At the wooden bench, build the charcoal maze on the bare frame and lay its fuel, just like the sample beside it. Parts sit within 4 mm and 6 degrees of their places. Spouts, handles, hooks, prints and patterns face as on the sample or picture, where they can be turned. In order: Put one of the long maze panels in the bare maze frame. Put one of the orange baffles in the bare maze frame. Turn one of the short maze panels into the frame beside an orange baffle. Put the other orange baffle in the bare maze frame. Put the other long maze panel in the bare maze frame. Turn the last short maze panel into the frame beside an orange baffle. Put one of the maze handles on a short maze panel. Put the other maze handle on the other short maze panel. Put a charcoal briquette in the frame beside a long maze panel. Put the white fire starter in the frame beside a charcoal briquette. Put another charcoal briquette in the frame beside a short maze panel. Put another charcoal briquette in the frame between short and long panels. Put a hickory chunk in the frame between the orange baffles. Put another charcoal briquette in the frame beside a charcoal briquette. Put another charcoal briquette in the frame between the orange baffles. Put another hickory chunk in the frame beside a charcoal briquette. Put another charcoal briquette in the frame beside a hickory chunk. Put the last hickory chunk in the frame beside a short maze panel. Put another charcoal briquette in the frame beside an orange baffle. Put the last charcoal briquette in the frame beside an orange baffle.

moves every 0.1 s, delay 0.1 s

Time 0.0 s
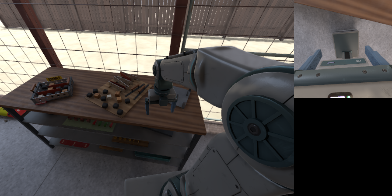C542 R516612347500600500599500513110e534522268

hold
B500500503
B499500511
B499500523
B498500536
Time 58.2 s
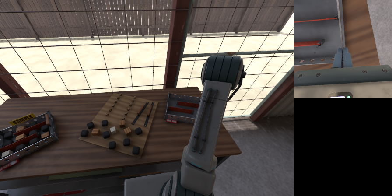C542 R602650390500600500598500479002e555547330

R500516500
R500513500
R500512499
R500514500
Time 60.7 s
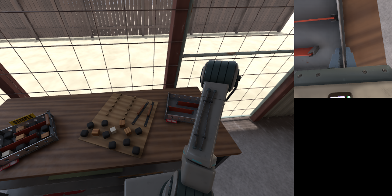C542 R602665389500600500598500479013e558554336

R499486500
R496475501
R485470502
R472472503500501500518
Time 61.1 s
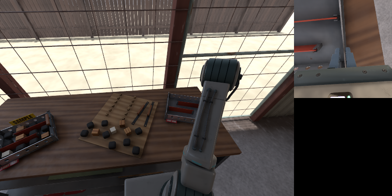C542 R601658390500600500598500479013e556551334

R454480504
R441488505499501500500
R434495506499501500500
R432499506500502500500
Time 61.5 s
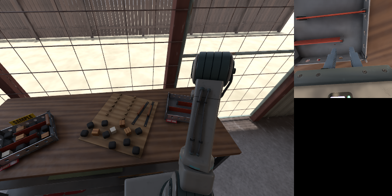C542 R580651392501600500597500477031e546544329

R432501506
R432502506500501500500
R432502506
R432502506500501500500
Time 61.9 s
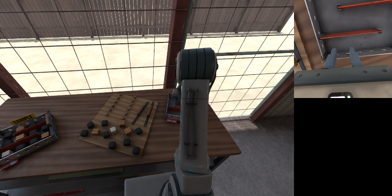C542 R551651394501600500597499475031e532541327

R432502506500502501500
R432503506
R436504505500501500500
R443505505500501500500
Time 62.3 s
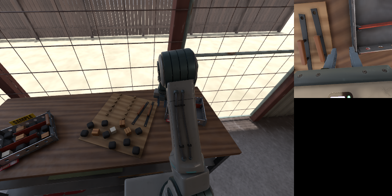C542 R522652397500600500596500474031e520542326

R456508504
R471509503
R486506501
hold
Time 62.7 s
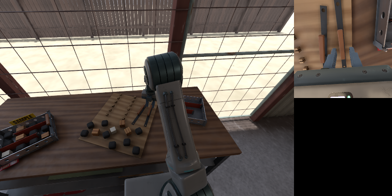C542 R506656398501600500596499473031e511545328

hold
hold
hold
R500509500
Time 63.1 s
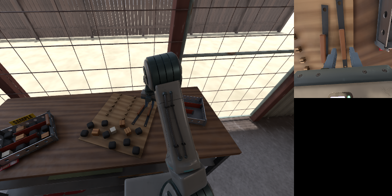C542 R505656399500600500596500473031e510545328

R500519500
R500523499
R500520499
R500515499
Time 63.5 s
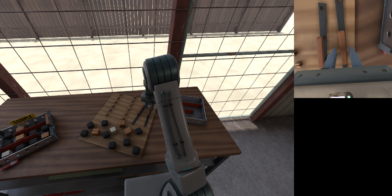C542 R505663398500600500596500473031e510548331

R501512500
hold
R500502500
hold
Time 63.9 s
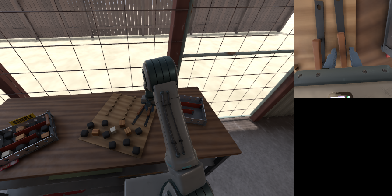C542 R505667398500600500596500473031e509550333

R500500500500500500477
hold
hold
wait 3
R500485500
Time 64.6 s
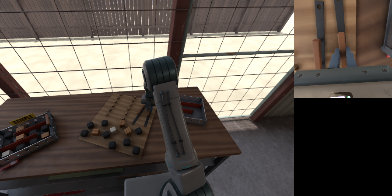C542 R505667398500600500596500473014e509550333

R502471501
R512462505500499500500
R524464511
R540471519500498500500
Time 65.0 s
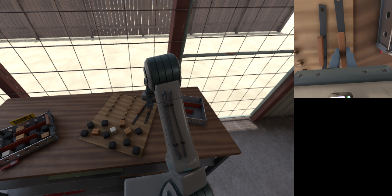C542 R507657399501600501596500473014e511546330

R552480524500497500500e521503509
R556488525500497500500
R553494524500498500500
R541500518500498500500
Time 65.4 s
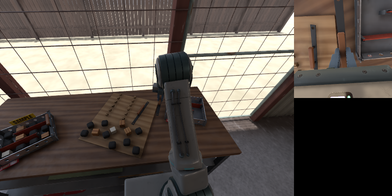C542 R527648408500600500597500477014e520547332

R527504512
R513504506
hold
hold
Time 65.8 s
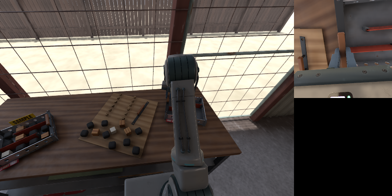C542 R540649414500600500598500479014e526551337

hold
hold
hold
R500504499
R500507499
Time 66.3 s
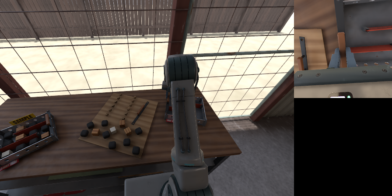C542 R540649414500600500598500478014e526551337

R500508500
R500507500
R500507499
R500506500
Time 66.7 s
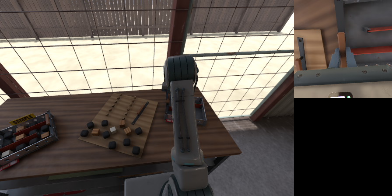C542 R540652414500600500598500478014e526552338

R500505500
R500505500
hold
R500501500
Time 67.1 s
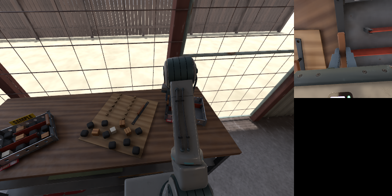C542 R540655414500600500598500478014e526553339

hold
hold
R500500500
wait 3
R500500500500500500510
hold
hold
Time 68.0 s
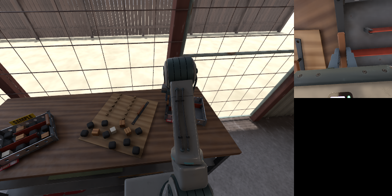C542 R540655414500600500598500478024e526553339

hold
R500495500
R499483500
R495473499
R485472496501502500500
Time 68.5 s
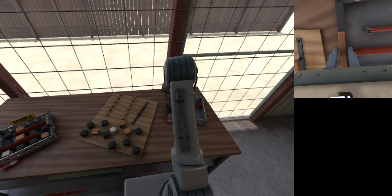C542 R540652414500600500598500478024e526552338

R470481492500504500507
R453492487500506500500
R442503485500508500500
R436511483499510500500
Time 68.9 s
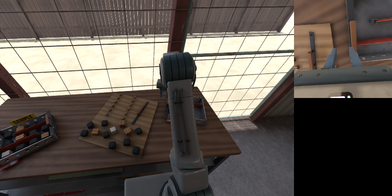C542 R528644411500600501596500473031e520546332

R436516483499510500500
R439518484500509500500
R447518486500508500500
R461518489500505500500
